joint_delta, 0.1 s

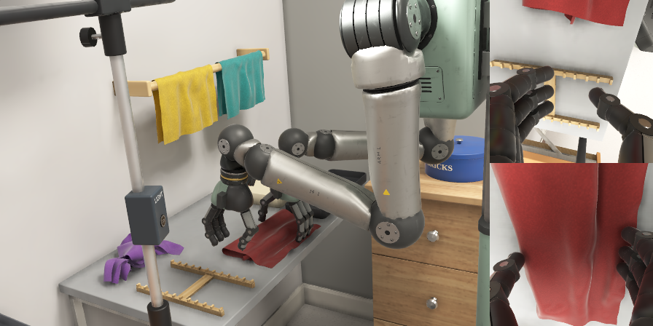R joints 4 5 -36 103 -11 -93 -132, 445 -21 791, 21 1 -98, -98 2 -21, 108, tips 0 -64 145, 23 62 147, 0 62 147, -23 62 147. L joints -8 -3 1 123 -11 -105 9, 435 219 862, 17 0 -98, -98 -2 -17, 39, tips 0 29 145, 23 -28 146, 0 -28 146, -23 -28 147. Torso joints 802. Base. Camera -245 1092 1393, 55 -78 -31, -83 -55 -9

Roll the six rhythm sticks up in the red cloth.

R494507494508501503507501t500500500i500500500m500500500r500500500 Lt500500500i500500500m500500500r500500500 B500500500
